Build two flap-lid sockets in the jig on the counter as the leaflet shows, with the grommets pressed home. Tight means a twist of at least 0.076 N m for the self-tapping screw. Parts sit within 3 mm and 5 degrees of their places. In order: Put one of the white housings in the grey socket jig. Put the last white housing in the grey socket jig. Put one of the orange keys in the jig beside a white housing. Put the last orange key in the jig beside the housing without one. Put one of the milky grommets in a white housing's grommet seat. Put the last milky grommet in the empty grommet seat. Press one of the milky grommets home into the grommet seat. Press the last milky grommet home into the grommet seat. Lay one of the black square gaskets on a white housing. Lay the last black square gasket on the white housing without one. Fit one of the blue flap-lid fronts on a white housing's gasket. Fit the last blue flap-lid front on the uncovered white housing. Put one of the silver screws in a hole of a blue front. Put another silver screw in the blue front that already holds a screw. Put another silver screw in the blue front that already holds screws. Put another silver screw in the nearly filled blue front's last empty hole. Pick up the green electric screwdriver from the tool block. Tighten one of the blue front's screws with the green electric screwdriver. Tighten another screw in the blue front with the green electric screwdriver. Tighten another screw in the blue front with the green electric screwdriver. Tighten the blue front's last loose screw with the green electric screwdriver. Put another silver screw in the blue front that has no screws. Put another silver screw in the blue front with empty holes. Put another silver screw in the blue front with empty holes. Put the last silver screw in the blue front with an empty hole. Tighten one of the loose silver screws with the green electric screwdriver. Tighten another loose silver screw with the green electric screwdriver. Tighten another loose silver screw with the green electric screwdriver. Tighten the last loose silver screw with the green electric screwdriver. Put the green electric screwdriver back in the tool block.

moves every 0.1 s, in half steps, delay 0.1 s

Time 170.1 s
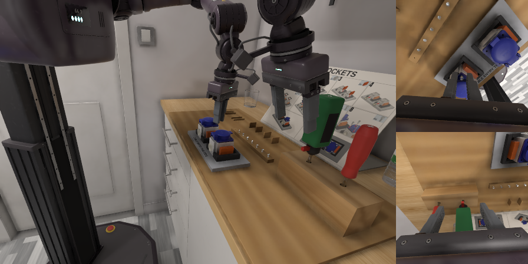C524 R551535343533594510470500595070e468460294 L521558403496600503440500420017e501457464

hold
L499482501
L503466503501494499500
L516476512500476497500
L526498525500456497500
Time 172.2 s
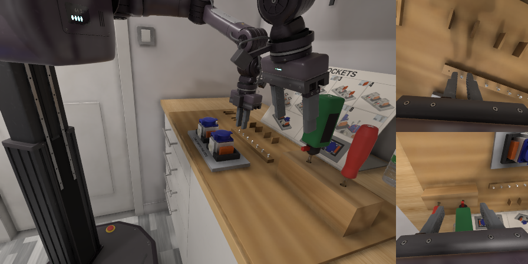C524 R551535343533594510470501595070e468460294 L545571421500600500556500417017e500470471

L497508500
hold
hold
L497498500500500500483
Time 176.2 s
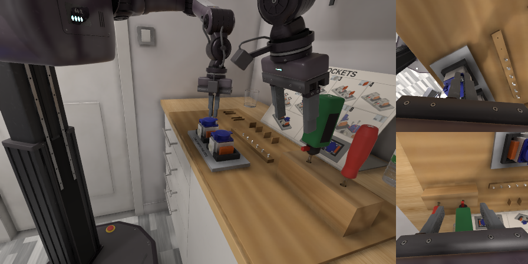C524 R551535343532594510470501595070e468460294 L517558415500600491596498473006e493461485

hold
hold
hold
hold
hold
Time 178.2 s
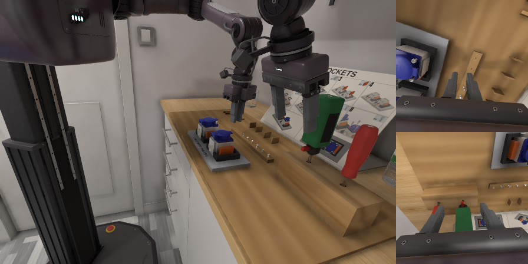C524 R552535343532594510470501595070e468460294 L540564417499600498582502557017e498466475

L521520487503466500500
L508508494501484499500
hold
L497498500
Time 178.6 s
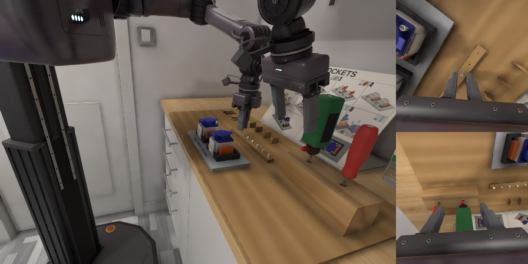C524 R552535343532594510470500595070e468460294 L544569414500600500567500574017e501470467

L499498499500500500500
hold
hold
L497508500
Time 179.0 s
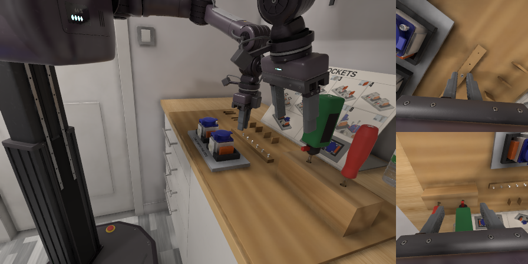C524 R551535343533594510470501595070e468460294 L545569414500600500567500574017e501470467

L499518501
L499520501
L496516501
L496508501
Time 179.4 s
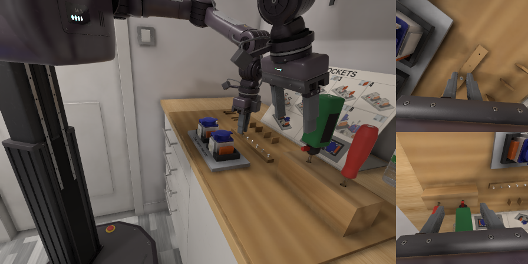C524 R551535343532594510470501595070e468460294 L545572414500600500567500574017e502472466

hold
hold
L499498499499500499483
hold
hold
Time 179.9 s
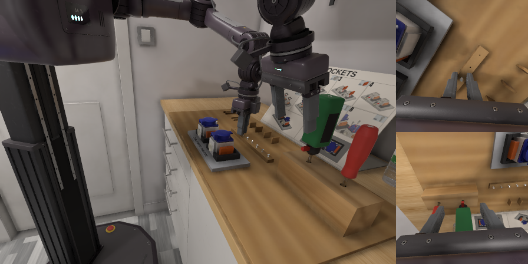C524 R551535343533594510470500595070e468460294 L545573414500600500567500574017e501473467

hold
hold
hold
hold
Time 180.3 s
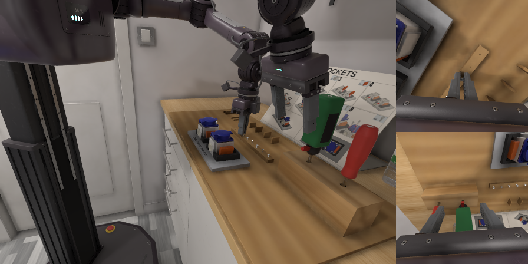C524 R551535343533594510470501595070e468460294 L545573414500600500567500574006e501473467

hold
L496482501
L494464500
L489454500
L475450500
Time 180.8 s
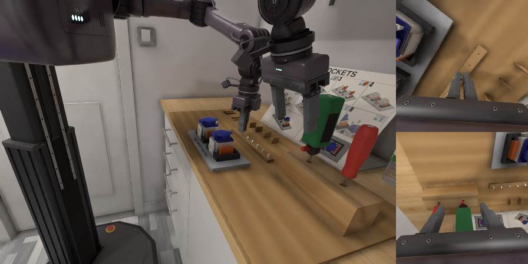C524 R552535343532594510470500595070e468460294 L545569414500600499567500574006e501471468

L445446499499498499500e486466534
L417444500496498496500e477452547
L401442501496500496500e472458548
L397444500497500497500e474458539
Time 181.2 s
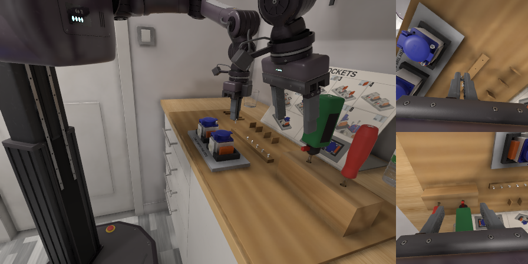C524 R552535343532594510470500595070e468460294 L534558414503600498567500574006e497463476

L395460490497498497500e479466527
L401478482497498497500
L429494484499500499500
L460506489
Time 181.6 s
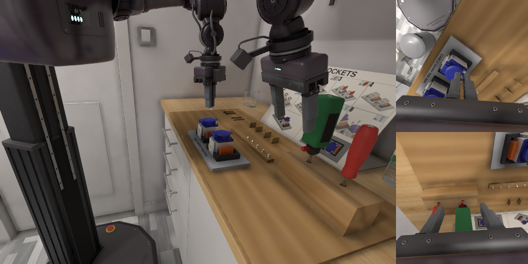C524 R551535343533594510470501595070e468460294 L511549413506600495566499575006e492457484

L482512493
L493512496
hold
L497500500499500499500
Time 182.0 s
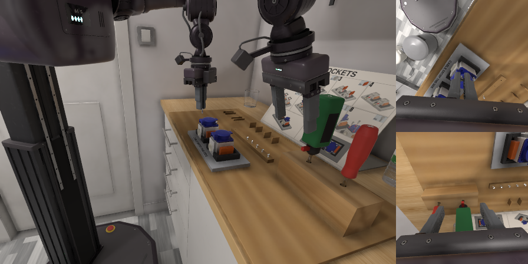C524 R552535343532594510469500595070e468460294 L506551411506600495566500575006e493458483

hold
hold
L497508500503500503500
L500518500506500503500
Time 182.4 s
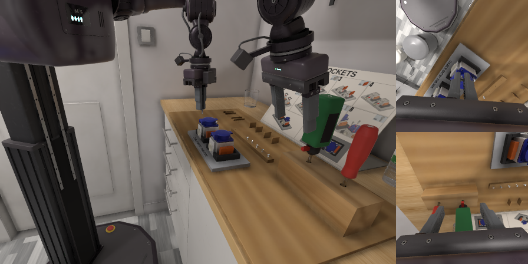C524 R551535343533594510470501595070e468460294 L506551411506600494566500575006e493458484

L500520500
L497518500
L497516500
L497512500
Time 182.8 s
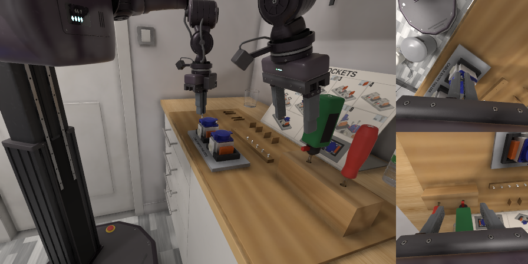C524 R552535343532594510470500595070e468460294 L506556411505600497566499575006e494460482

L497508500
L499506499
hold
hold
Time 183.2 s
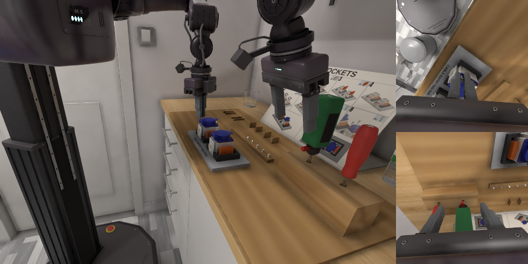C524 R551535343533594510470501595070e468460294 L506558411505600497566499575006e495461481

hold
L497498500500500500511
hold
hold
hold
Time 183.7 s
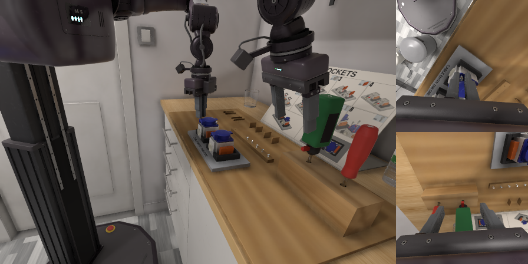C524 R551535343533594510470501595070e468460294 L506558411505600497566499575016e495461481

hold
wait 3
L497480500500502500500
L503462500500508500500
L520462497503526500500e500472494
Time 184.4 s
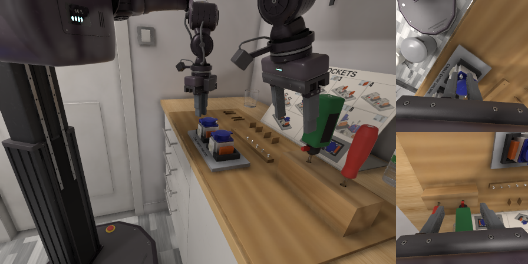C524 R552535343532594510470500595070e468460294 L507555411505600497567499574017e494461481

L538470495503546500500e504474482
L552478492503562500500e508480474
L558488492506570500500e512482470
L559494493504574499500
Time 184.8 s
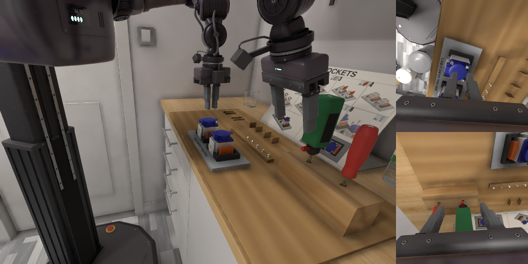C524 R551535343533594510470501595070e468460294 L516550410503600497590498543017e495455479

L556500494503576500500
L552510495503576500500
L551518496503576500500e516496457
L549528495503576500500e516498455
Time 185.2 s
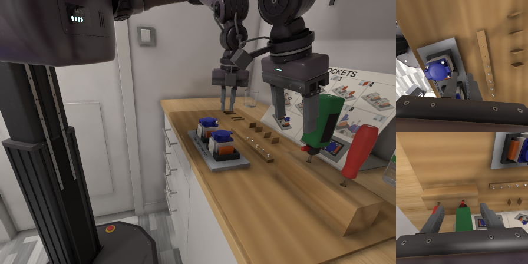C524 R551535343533594510470501595070e468460294 L529551409502600498599498486017e497453473

L547534495501576499500e516506455
L544540495501576499500
L544542495501574499500e518526453
L544544495503574500500e518540456
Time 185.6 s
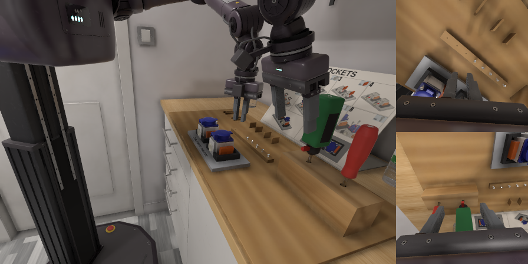C524 R551535343533594510470501595070e468460294 L540559407501600499575499433017e500454463

L541542495501572499500e516544455
L531530497500558500500e511538466
L520520500500538500500e507530479
L508508500500518500500e504516484
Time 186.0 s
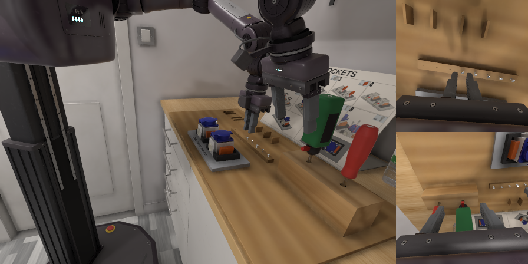C524 R552535343532594510470500595070e468460294 L549568406499600500535500406017e503462455

Le503510489
hold
L497498500500500497500
hold
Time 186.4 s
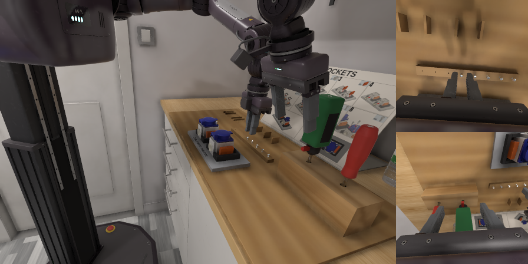C524 R551535343533594510470501595070e468460294 L550569406500600500531500405017e504464454

L497498500500500500500
hold
L497500500
L497510500
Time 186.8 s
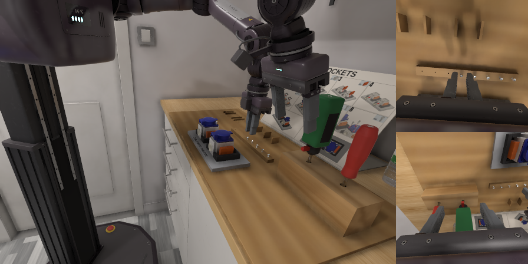C524 R551535343532594510470500595070e468460294 L550569406500600500530500405017e504463454

L496518501
L496518501
L499514501
L499508501
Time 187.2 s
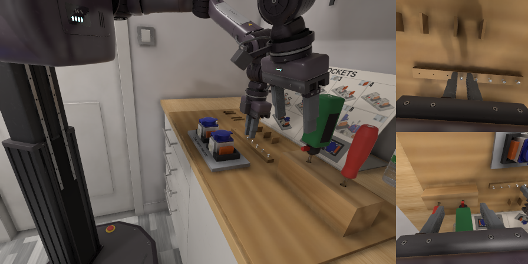C524 R551535343532594510470500595070e468460294 L550572406500600500530500405017e504465454

hold
hold
L497498500500500500483
hold
hold
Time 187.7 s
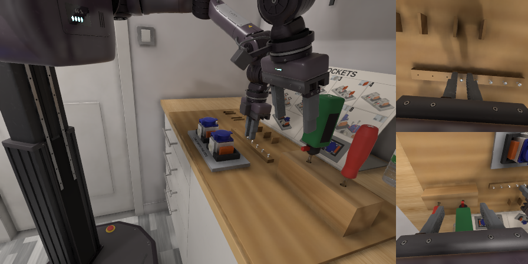C524 R551535343533594510470500595070e468460294 L550573406500600500530500405017e504466453

hold
hold
hold
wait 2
L496484501
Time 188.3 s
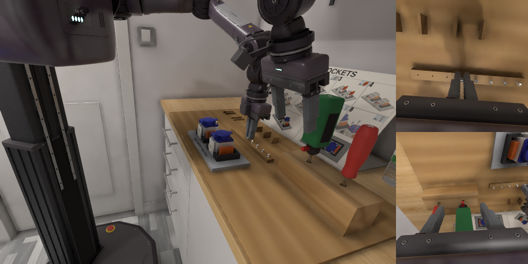C524 R551535343533594510470500595070e468460294 L550573406500600500530500405006e504466453

L496466501500502500500
L492456500500510500500
L482456496500522500500
L469460495501542501500
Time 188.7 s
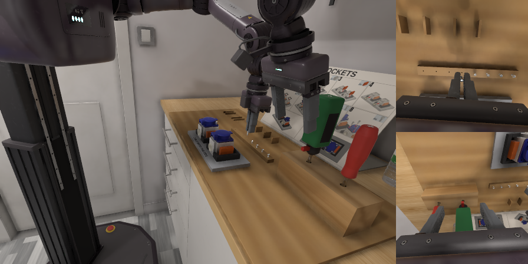C524 R551535343532594510470500595070e468460294 L549566406500600500525500403006e503463455

L460468495503558500500
L455472492503568500500
L452472492504570501500e494478503
L452472492504570501500
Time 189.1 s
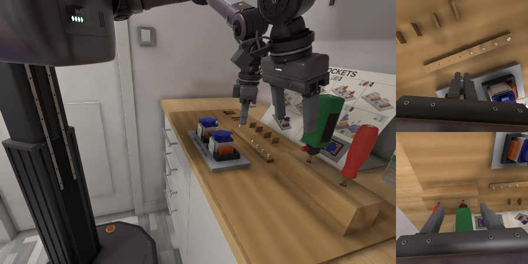C524 R551535343533594510470500595070e468460294 L540559405501600502479502402006e502455458

L452472492503572503500
L453472494503570503500
L452474492503570503500
L452476492503570503500
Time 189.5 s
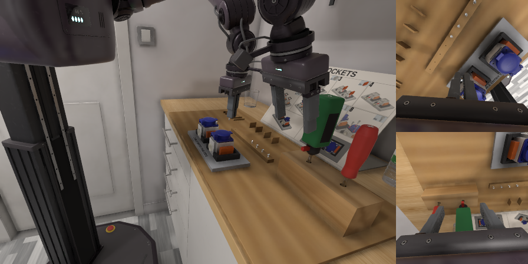C524 R551535343533594510470500595070e468460294 L530553403501600504431504428006e500448459

L450478491503572503500
L449482489504572504500e491470483
L449488489504570504500e493472479
L450494488503568506500e495480479
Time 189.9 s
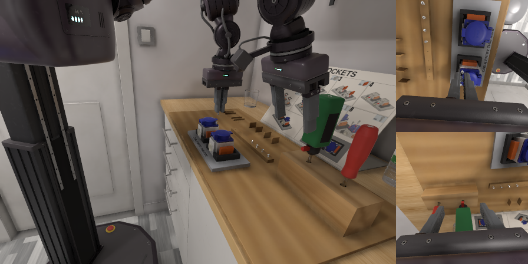C524 R551535343532594510470500595070e468460294 L519549401502600506403503476006e497441458

L453498488503562506500e497486480
L465504493503544503500e500492483
L480508497501526501500
L490512499499512501500
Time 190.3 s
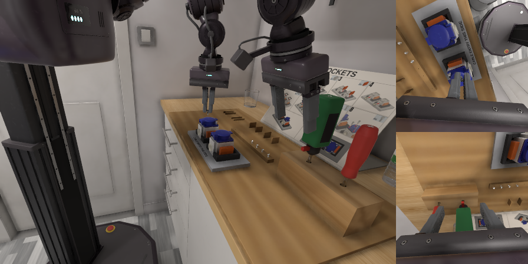C524 R551535343533594510470500595070e468460294 L511549399502600508401500516006e496437454

L496512501e507518501
L497506503500500500500e507516501
Le504508499
hold
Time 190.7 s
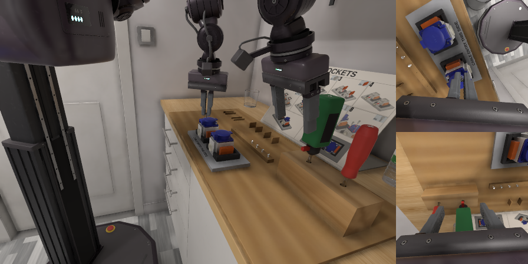C524 R552535343532594510470500595070e468460294 L510551399501600508402500520006e497439454

hold
L497504500506500500500
L499512501511500500500
L499518501510500501500
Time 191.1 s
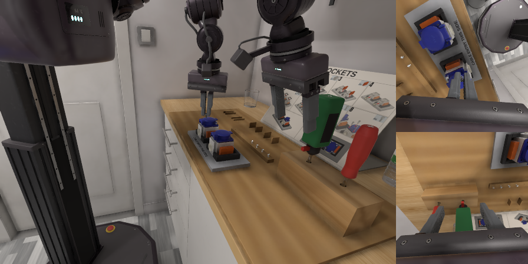C524 R551535343533594510470501595070e468460294 L510552399501599510402499520006e497440453

L497520500
L496518501
L497516503
L497512503
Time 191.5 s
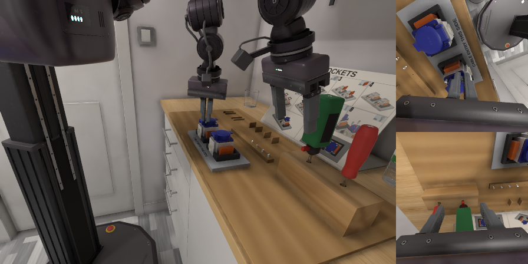C524 R551535343532594510470500595070e468460294 L510557399501599514402498520006e499442448

L499508501e507518501
Le506516503
hold
hold
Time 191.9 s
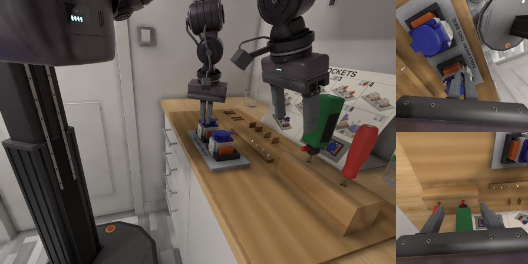C524 R551535343533594510470500595070e468460294 L510558399501599514402498520006e500445449

hold
L496498501500500500511
hold
hold
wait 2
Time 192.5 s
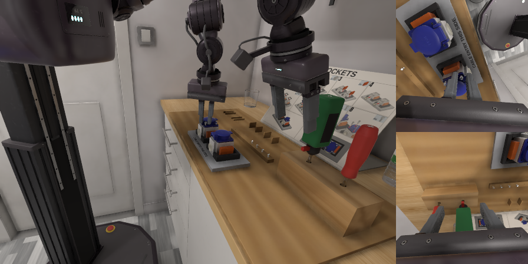C524 R551535343533594510470500595070e468460294 L510558399500599514402498520017e500445449

hold
hold
hold
hold
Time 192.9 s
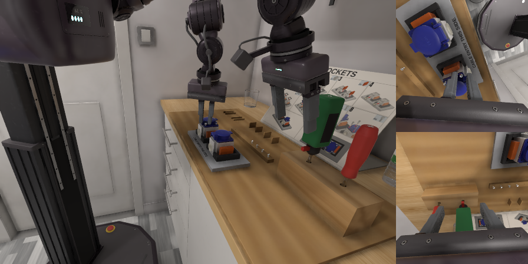C524 R551535343533594510470500595070e468460294 L510558399500599514402498520017e500445449

hold
L499500501
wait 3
L499486501500500500507
L499474501
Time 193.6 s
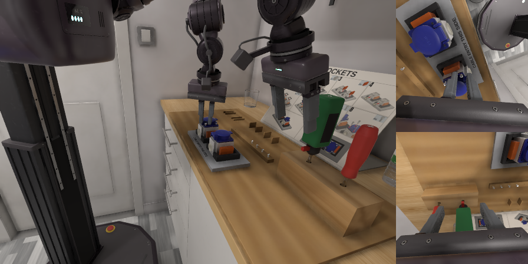C524 R551535343533594510470500595070e468460294 L510558399500599514402498520017e500445449

L496470501
L496474501
L499484501
hold
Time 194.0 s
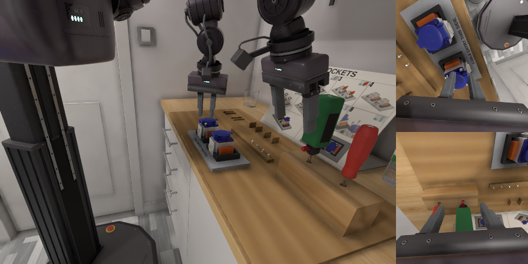C524 R551535343533594510470500595070e468460294 L510552399500599514402498520024e498442451

hold
hold
hold
hold
L496500499507500498495
